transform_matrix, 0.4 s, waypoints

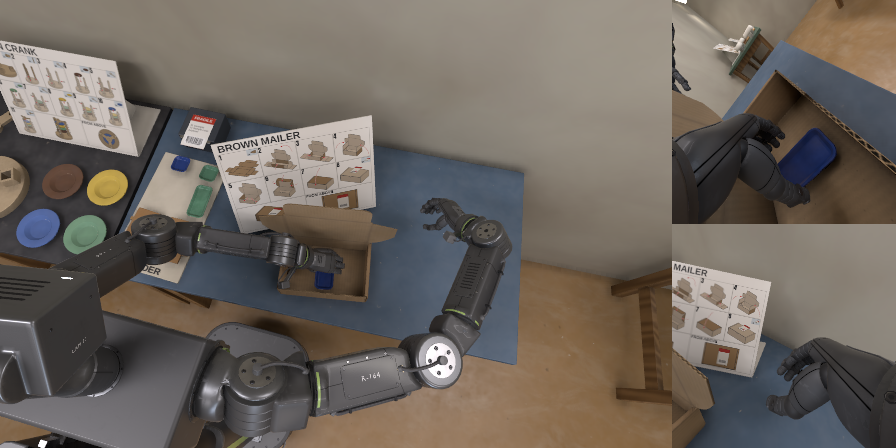R 548 -462 190, -7 50 -86, 97 25 7, 28, tips 13 19 104, 18 60 105, 4 60 105, -10 60 103, -23 62 92. L 391 -232 39, 14 2 -99, -15 99 0, 67, tips 13 -1 105, 17 -83 105, 3 -78 105, -11 -78 102, -22 -76 91. Base. Camera 133 -323 1098, 35 8 -93, 25 -97 1
right matrix: -0.248 0.967 -0.066 0.548 0.828 0.247 0.503 -0.462 0.502 0.070 -0.862 0.190; gripper: 0.028; thumb: 0.013 0.019 0.104; index: 0.018 0.060 0.105; middle: 0.004 0.060 0.105; ring: -0.010 0.060 0.103; little: -0.023 0.062 0.092
left matrix: -0.979 -0.153 0.137 0.391 -0.152 0.988 0.021 -0.232 -0.139 -0.001 -0.990 0.039; gripper: 0.067; thumb: 0.013 -0.001 0.105; index: 0.017 -0.083 0.105; middle: 0.003 -0.078 0.105; ring: -0.011 -0.078 0.102; little: -0.022 -0.076 0.091
base: 0.000 0.000 0.000

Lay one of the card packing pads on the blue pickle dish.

right matrix: -0.248 0.967 -0.066 0.548 0.829 0.247 0.502 -0.462 0.502 0.070 -0.862 0.190; thumb: 0.013 0.020 0.105; middle: 0.003 0.060 0.105
left matrix: -0.979 -0.153 0.136 0.377 -0.151 0.988 0.023 -0.156 -0.138 0.002 -0.990 0.117; gripper: 0.071; thumb: 0.013 0.004 0.105; index: 0.017 -0.085 0.106; middle: 0.003 -0.085 0.105; ring: -0.011 -0.086 0.102; little: -0.023 -0.084 0.088
base: 0.000 0.001 0.000
